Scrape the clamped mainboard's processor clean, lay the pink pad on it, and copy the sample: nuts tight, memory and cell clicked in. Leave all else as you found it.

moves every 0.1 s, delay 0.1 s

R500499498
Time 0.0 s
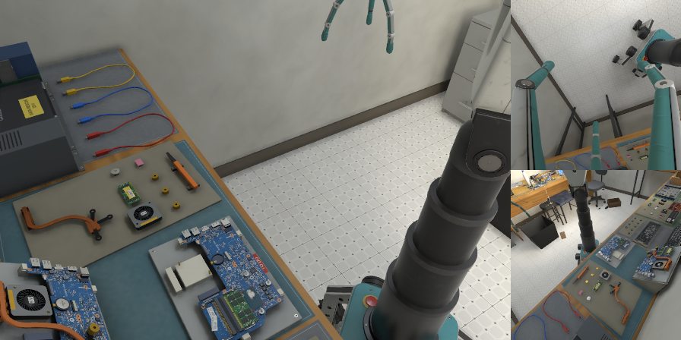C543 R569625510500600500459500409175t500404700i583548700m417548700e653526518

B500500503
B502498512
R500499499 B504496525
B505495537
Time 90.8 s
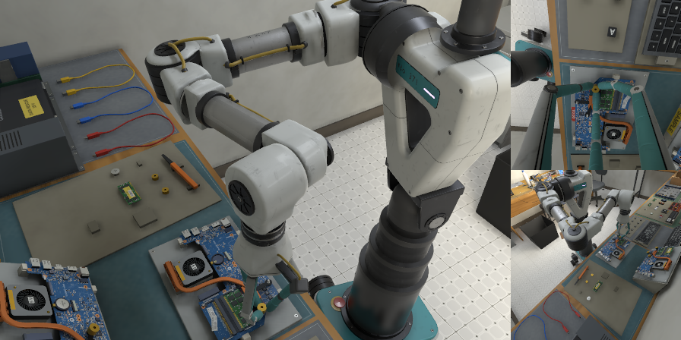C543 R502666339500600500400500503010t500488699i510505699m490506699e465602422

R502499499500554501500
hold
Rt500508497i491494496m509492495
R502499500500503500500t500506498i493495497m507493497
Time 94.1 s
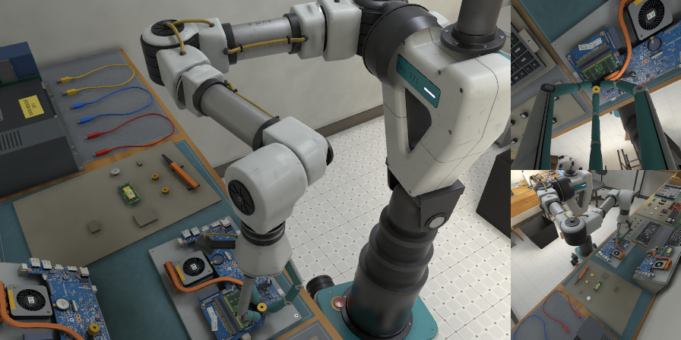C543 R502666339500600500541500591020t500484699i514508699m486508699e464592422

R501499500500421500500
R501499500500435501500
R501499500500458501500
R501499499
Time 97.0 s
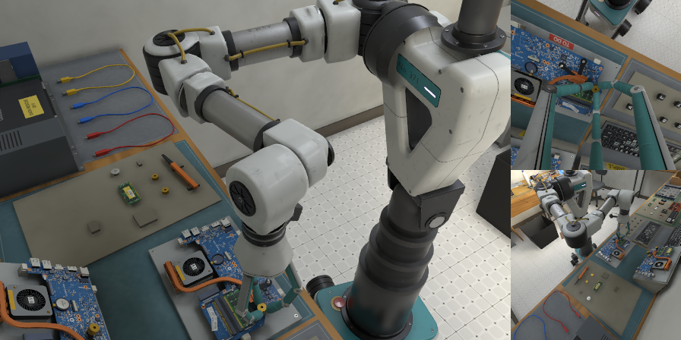C543 R502666339500600500530500405010t500488698i510505699m491507699e464597422

R501499500500579501500
R501499500500579501500
R501499500500579500500
R501499500500579500500e500507502
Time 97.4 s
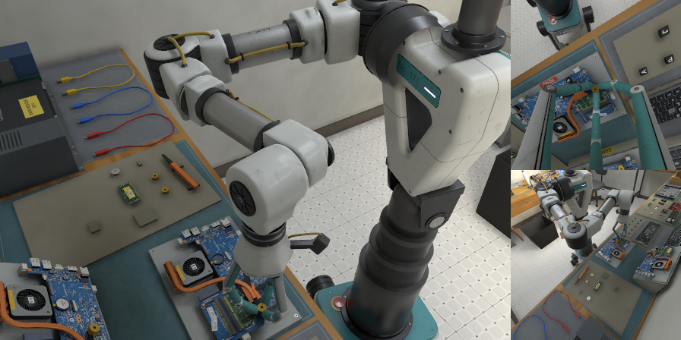C543 R502666339500600500444500417010t500488698i510505699m491506699e465599422

R501499500500579500500
R501499500500579500500
R502499500500578500500
R502499500500574501500
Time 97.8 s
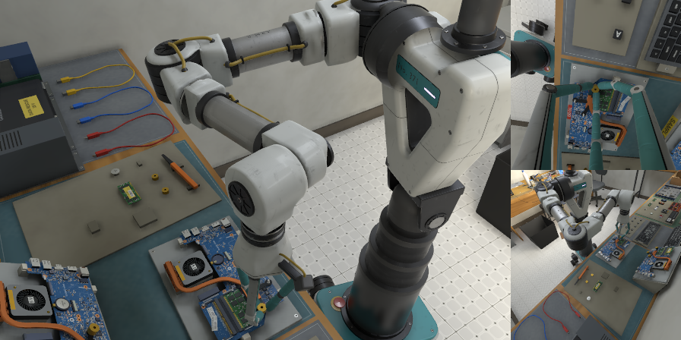C543 R502666339500600500402500481010t500488698i510505698m491506699e465602422

R502499500500554501500
Rt500508498i487493495m511490495
R502498499500512500500
hold
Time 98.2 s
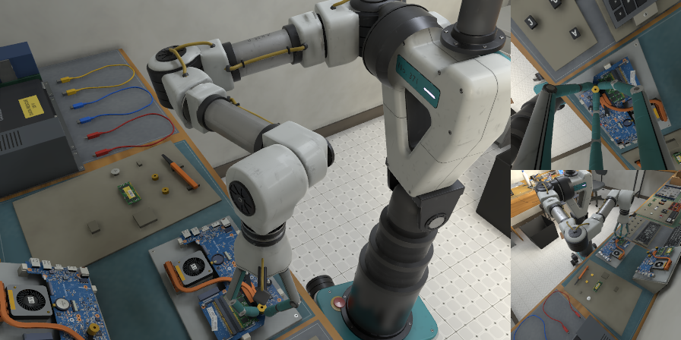C543 R502666339500600500417499555010t500488698i510505699m491506699e465604422

hold
hold
R502499499500499500500t500504499i493496498m506495498
R502499499500494500500t500499500i499500500m501500500
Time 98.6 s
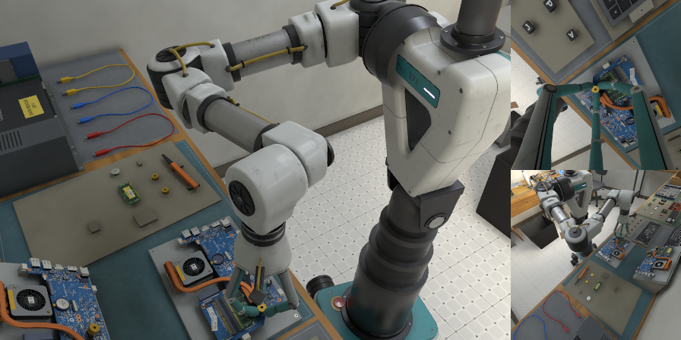C543 R502666339500600500419500558010t500488698i510505699m490506699e465604422

R502499499500474500500i501501500m499500500
R501499499500450500500t500498500m499500500
R501499500500433500500t500498500i501501499m499500499e498490503
R501499500500425500500
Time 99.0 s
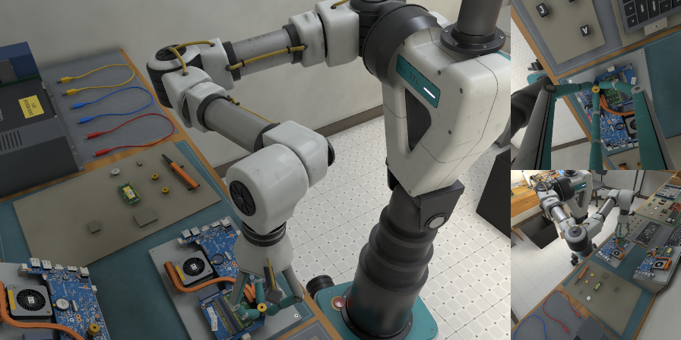C543 R502666339500600500404500528015t500486698i512506699m488507700e465604422

R501499500500422500500i501500500
R501499499500421500500t500501500
R501499499500421500500
R501499499500421500500t500500501i501501500m498501500
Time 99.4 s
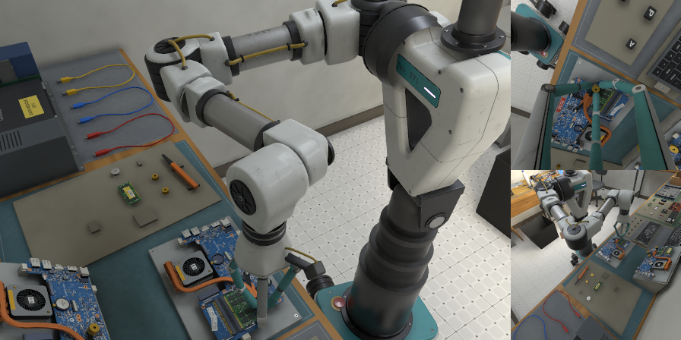C543 R502666339500600500412500453016t500485699i513507699m488508699e465600422

R501500499500421500500t500499500
R501500500501421500500t500499500e498490502
R501499500501421500500t500499500m499500501
R501499499500421500500t500499501i501501501
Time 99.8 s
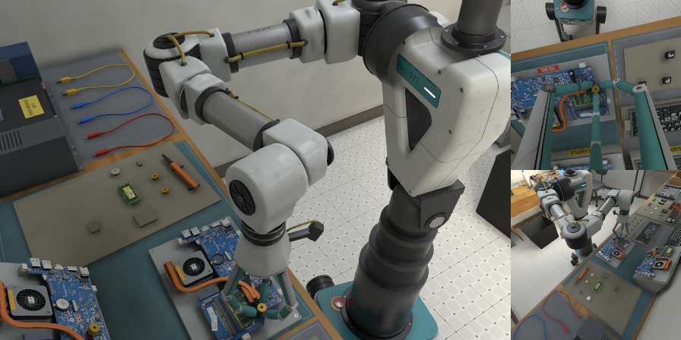C543 R502666339500600500492500400018t500485699i514507699m486509699e464598422

R501499499500421500500t500499501
R501499499500421500500t500499500
R501499499500421501500
R501499499500421501500
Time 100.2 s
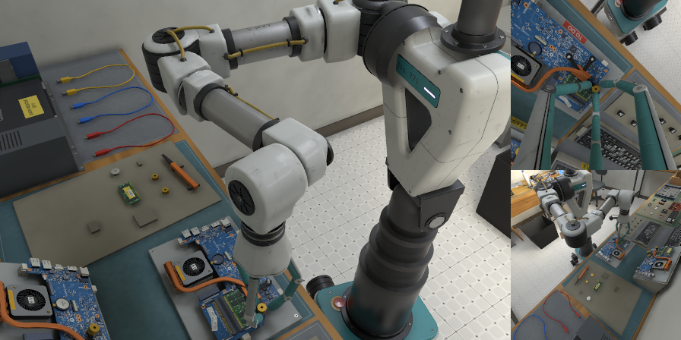C543 R502666339500600500573500431021t500483699i515508700m486508700e464596422

R501499500500421500500
R501499500500421500500e500493500
R501500500500421500500
R501500499500421500500
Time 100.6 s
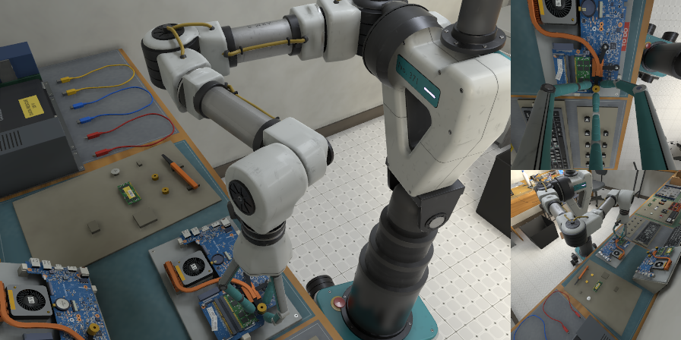C543 R502666339500600500599500514021t500483699i515508700m486508700e464594422

R501499499500421500500
R501499499500421500500
R502499500500421501500
R502499500500421501500
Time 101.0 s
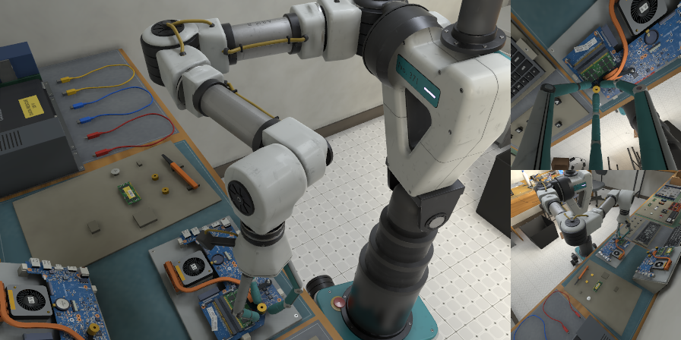C543 R502666339500600500551500586021t500483699i515508700m486508700e464592422

R501499500500421500500
R501499499501425500500e499494502
R501499499500446500500
R501499499500470500500
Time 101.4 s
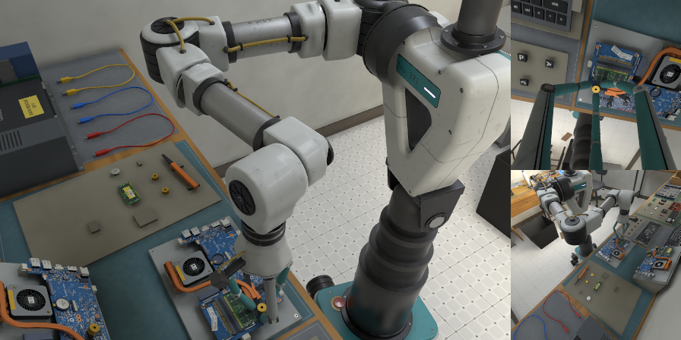C543 R502666339500600500467500595021t500483699i515508700m486508700e464591422

hold
hold
hold
hold
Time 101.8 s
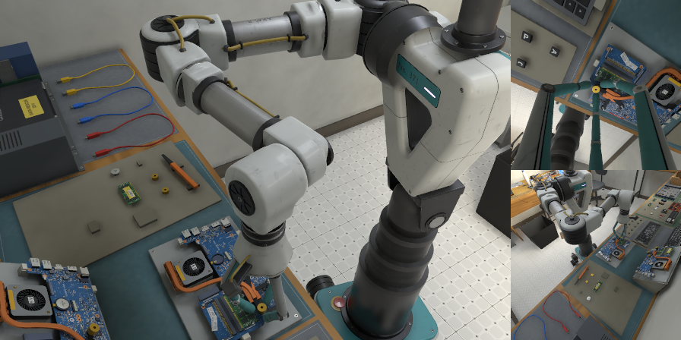C543 R502666339500600500452500588021t500483699i515508700m486508700e464590422

Rt500504500i495497500m504497500
R501499500500501500500
R501500500500502500500t500504500m504498500
R501500500500507501500t500501500i497499499m503499499
R501500499500527501500t500505498i492496496m508496496
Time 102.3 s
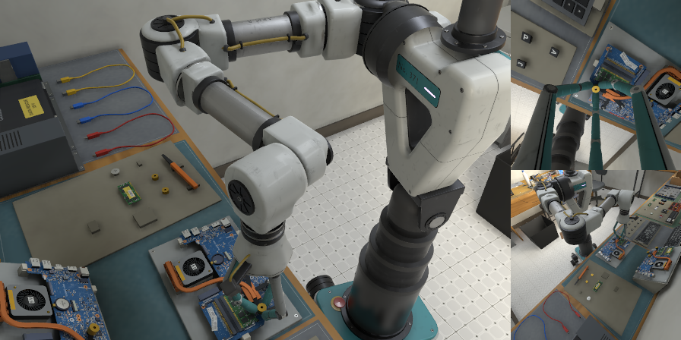C543 R502666339500600500453500588013t500487699i511506700m489506700e464590422

R501499499500549500500t500509496i487493494m513492494
R501499499500567500500t500510496i486493494m514491494
R501499499500575500500i485494494
R502499499500578500500e500502501
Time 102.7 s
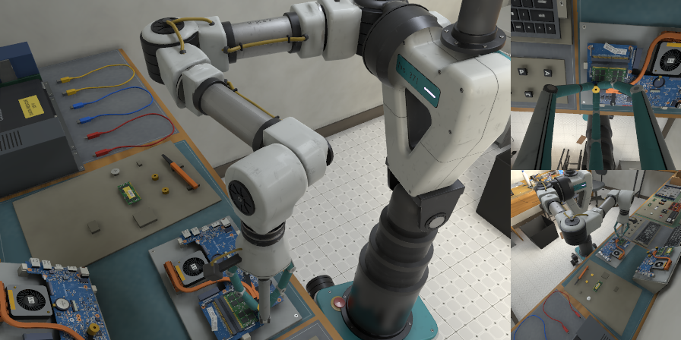C543 R502666339500600500505500600010t500489698i510504699m490507699e464591422

R502499499500578500500m513490494
R502499499500579500500
R502499499500579500500
R501499499500579500500i485495495
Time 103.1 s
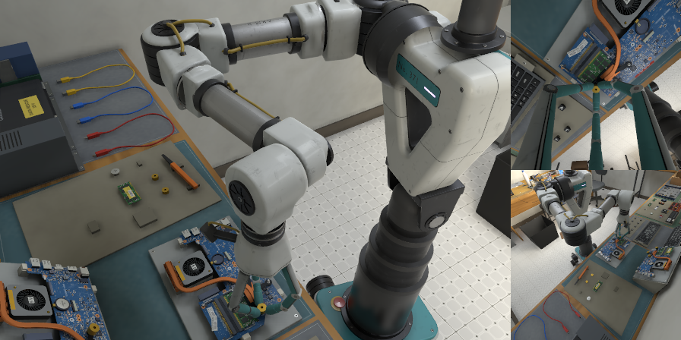C543 R502666339500600500581500559010t500489698i510504699m490507699e464592422

R501498499500579500500
R501498499500579500500i484496495
R501499499500579500500e500504500
R501499499500579500500
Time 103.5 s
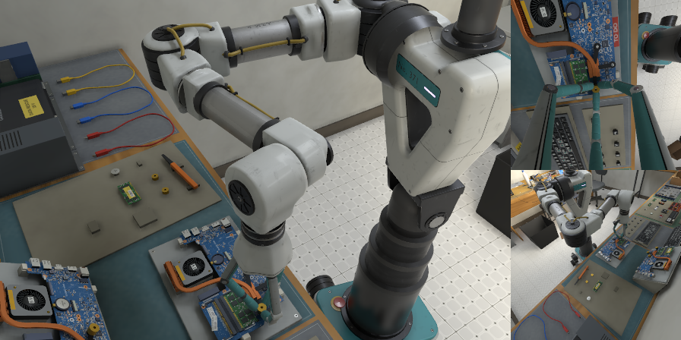C543 R502666339500600500596500474010t500489698i510505699m490506699e464595422

R501499499500579501500
R501499498500578500500
R501499498500578500500
R500499499500579500500
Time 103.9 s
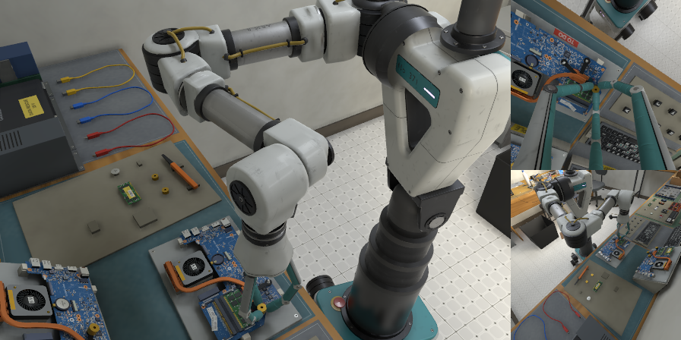C543 R502666339500600500540500409010t500488698i510505699m490506699e464596422

R500499499500579500500
R500499499500579500500e501505501
R500499499500579500500
R500499499500579501500i484497494
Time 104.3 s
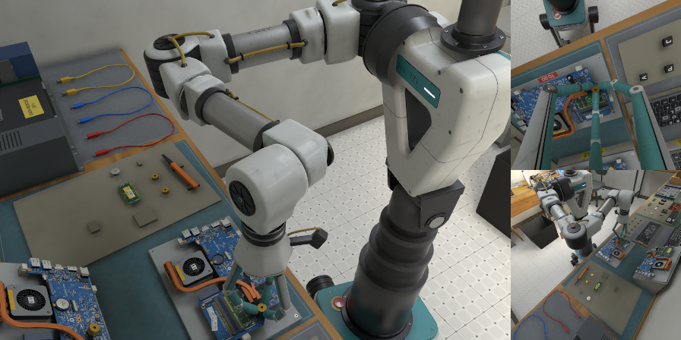C543 R502666339500600500454500411010t500488698i510505699m490506699e464599422

R501499500500579501500
R501499500500579500500
R501499500500579500500
R501499500500579500500
